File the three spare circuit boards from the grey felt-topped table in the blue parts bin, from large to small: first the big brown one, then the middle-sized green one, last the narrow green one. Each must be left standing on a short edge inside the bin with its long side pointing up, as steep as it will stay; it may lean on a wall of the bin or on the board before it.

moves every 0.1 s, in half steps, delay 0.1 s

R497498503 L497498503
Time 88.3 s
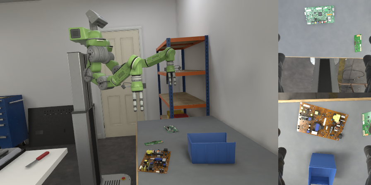C509 R494567502500600500498500600126t518426647i518574647m482574647r482426647e441531551 L564547619500600500502500400126t518574647i518426647m482426647r482574647e492501642

Rt500498499i500503499m500503499r500497499
Rt500490495i500510495m500510495r500490495
Rt500481488i500520489m500520489r500480489
Rt500477483i500524484m500524484r500476484
R498498501t500482485i500520486m500520486r500480486
hold
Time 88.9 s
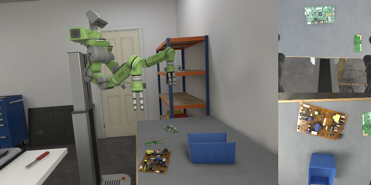C509 R494567502500600500498500600126t518405633i518595635m482595635r482405635e441531551 L564547619500600500502500400126t518574647i518426647m482426647r482574647e492501642

hold
hold
R501496504500500497500t500501500i500499500m500499500r500501500 L496498508
R521486516498506486500 L494498534502500496500
R546474526496512474500t500507505i500489508m500489508r500511508 L491500563502500493500
R572468520496510477500t500503502i500498501m500498501r500502501e527516488 L489500588504500492500
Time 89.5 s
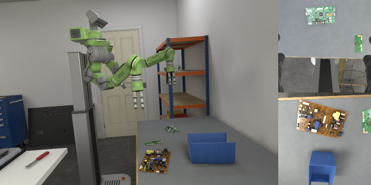C509 R497566503504600500500500600126t518400627i518601629m482601629r482399629e441533551 L564547622501600501502501400126t518574647i518426647m482426647r482574647e490502643

R593468508498506486500t500507505i500491506m500491506r500509506e550488473 L487498605505500490500
R610468496501504489500t500499500i500502498m500502498r500498498e565472466 L489500614507500489500
R614468489499504490500e577470461 L489502617508500491500
R617468487498504491500e582472464 L488500618508500491500
R616466488498504491500 L486500619507500489500
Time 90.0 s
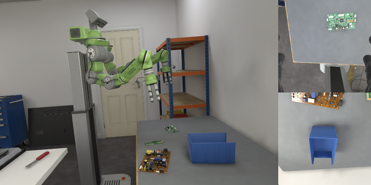C509 R520558505517598498506501600126t518405631i518595634m482595634r482405634e455530545 L561547647510599504502504400126t518574647i518426647m482426647r482574647e481508656

R614464489499502490500 L486498622507500489500
R614464489499502490500 L486498622508500488500
R610466491498504491500 L484500621508500488500
R606468492498504491500 L486500619508500488500
R594472494498502491500 L487500621507498489500
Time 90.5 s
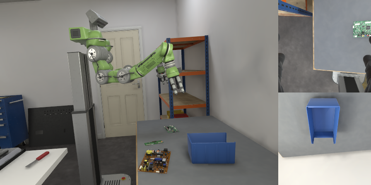C509 R553550502523597498509500600126t518403630i518597632m482597632r482403632e479521536 L558547680521597511503510401126t518574647i518426647m482426647r482574647e472514668

R580476492498502491500 L486500619507498489500
R567480493499502493500 L486500614507500489500
R553482494 L487500608507500489500
R527488495499500496500 L488498597508500491500
L489498583506500492500
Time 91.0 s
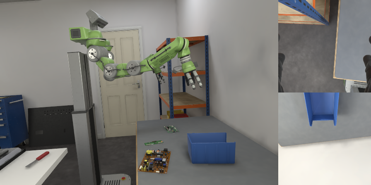C509 R578543501528596497512500599126t518403630i518597632m482597632r482403632e494509533 L555547716532593517504516401126t518574647i518426647m482426647r482574647e468518679

L490498569504500492500
L491500555505500493500
L495498531
R498500501
L497498500
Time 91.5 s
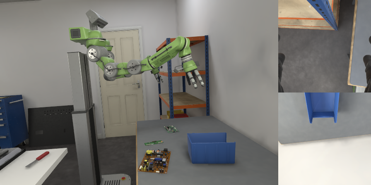C509 R579542500529596496512500599126t518403630i518597632m482597632r482403632e494509533 L553547732537591520505520402126t518574647i518426647m482426647r482574647e467519685

hold
hold
hold
R493496501
R493496501 L496498501
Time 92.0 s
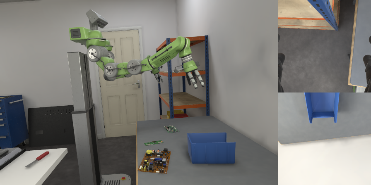C509 R579543500529596496512500599126t518403630i518597632m482597632r482403632e494509533 L553547732537591521505520402126t518574647i518426647m482426647r482574647e467519685

hold
hold
hold
R496502501 L497502500
R496508501e503512500 L497510500e503508500
R497518500e504522499 L497520500e503520500
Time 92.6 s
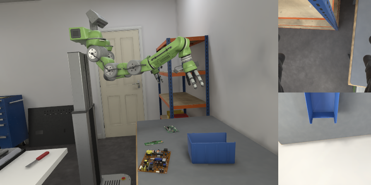C509 R578543500529596496512500599126t518403630i518597632m482597632r482403632e494509533 L553548733537591521505520402126t518574647i518426647m482426647r482574647e467519685

R497528500e504528499 L497528500e503530500
R498536501e503534500 L497534500e503536500
R498542501e501540502 L497544500e501540502
R496548501e501544502 L498548501e501544502
R496544501e501544502 L498544501e503544500
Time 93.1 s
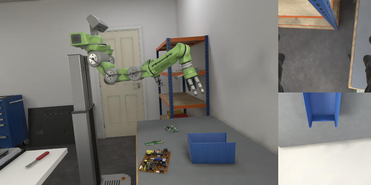C509 R579553500529596496512500599126t518403630i518597632m482597632r482403632e494518533 L553558732537591521505520402126t518574647i518426647m482426647r482574647e466528684

R497542500e503542500 L496542501e503544500
R497542500e503542500 L497544500e503544500
R496542501e503542500 L497544500e503542500
R497540500e503540500 L497542500e503542500
R498538501e503538500 L497538500e504540502
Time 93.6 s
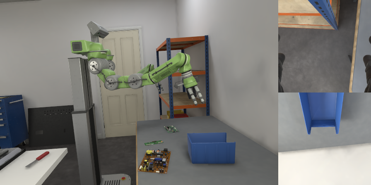C509 R578566500529596496512500599126t518403630i518597632m482597632r482403632e494531533 L553571733537591521505520402126t518574647i518426647m482426647r482574647e466540684

R498538501e503540500 L497538500e504540502
R496540501e503542500 L498540501e504542502
R496542501e501542502 L498544501e504544502
R497538500e503538500 L497540500e503540500
R498536501e503536500 L497536500e503538500
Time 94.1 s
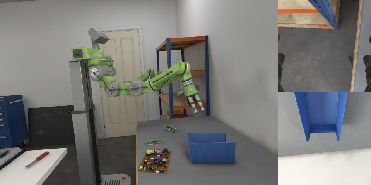C509 R578578500529596496512500599126t518403630i518597632m482597632r482403632e494543533 L553582733537591521505520402126t518574647i518426647m482426647r482574647e466552684

R497538500e503538500 L497538500e503538500
R497538500e503538500 L497538500e503538500
R497536500e503538500 L497538500e503538500
R498536501e503538500 L498538501e504540502
R497538503e501538502 L498538501e504540502
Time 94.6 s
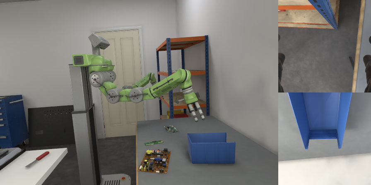C509 R578588500529596496512500599126t518403630i518597632m482597632r482403632e494554533 L552593732537591521505520402126t518574647i518426647m482426647r482574647e466563684

R497536503e501536502 L497536500e503538500
R497536500e503536500 L497536500e503536500
R497536500e503536500 L497536500e503536500
R497534500e503534500 L497534500e504536502
R497534500e503534500 L498534501e503536500
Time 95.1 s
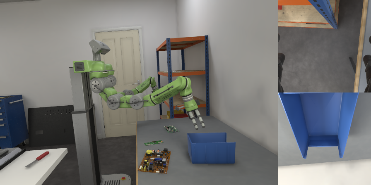C509 R578599500529596496512500599126t518403630i518597632m482597632r482403632e494564533 L552604732537591521505520402126t518574647i518426647m482426647r482574647e466574684

R497534500e503534500 L498534501e503536500
R498528501e503532500 L497530500e504532502
R498520501e504526499 L497522500e504528502
R497510500e503514500 L497510500e507518502
Le505506503
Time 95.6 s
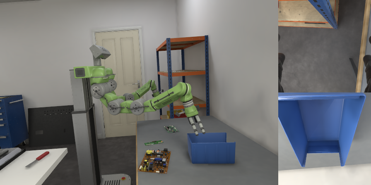C509 R578607500529596496512500599126t518403630i518597632m482597632r482403632e494573533 L552612732537591521505520402126t518574647i518426647m482426647r482574647e467583684

hold
hold
L498502501
hold
R497506500
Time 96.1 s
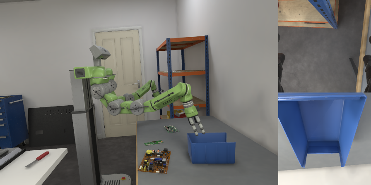C509 R578607500529596496512500599126t518403630i518597632m482597632r482403632e494574532 L552612733537591521505520402126t518574647i518426647m482426647r482574647e467584685

R497524497500502500500
R495540494
R496546493
R496544495
R496540498
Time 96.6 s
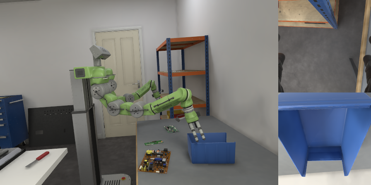C509 R578616499529596496512500599126t518403630i518597632m482597632r482403632e493578532 L552612733537591521505520402126t518574647i518426647m482426647r482574647e467584685

R497534500
R498526501
R498518501
R497508500
hold
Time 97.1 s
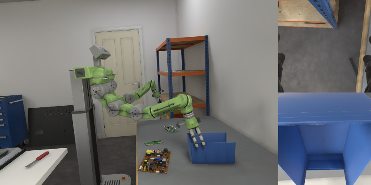C509 R578624499529596496512500599126t518403630i518597632m482597632r482403632e492582533 L552612733537591521505520402126t518574647i518426647m482426647r482574647e467584685

hold
R498498501t500502502i500498501m500498501r500502501
Rt500508507i500492505m500492505r500508505
Rt500513510i500487508m500487508r500513508
Rt500513509i500488508m500488508r500512508
Rt500500499i500489507m500489507r500511507
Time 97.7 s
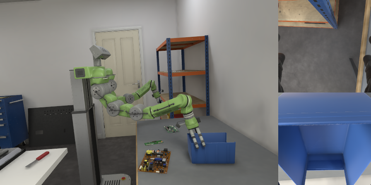C509 R578623499529596496513500599126t518411637i518589637m482588637r482412637e492582533 L552612733537591521505520402126t518574647i518426647m482426647r482574647e467584685

Ri500501499m500489507r500511507
Ri500501499m500493504r500499499
Rt500506504i500491504m500494502r500509504
Rt500513508i500480509m500483506r500520508
Rt500519509i500471511m500474508r500530511
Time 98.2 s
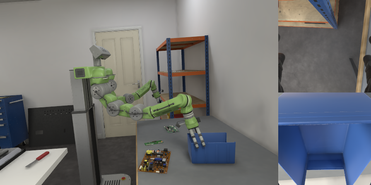C509 R578623499529596496513500599126t518412637i518585639m482581642r482414639e492582533 L552612733537591521505520402126t518574647i518426647m482426647r482574647e467584685

Rt500516507i500474509m500474508r500529510
hold
Rm500473507
R496504498i500478508m500473508
R493504498502496499500t500513506m500475507
R490504495502490499500
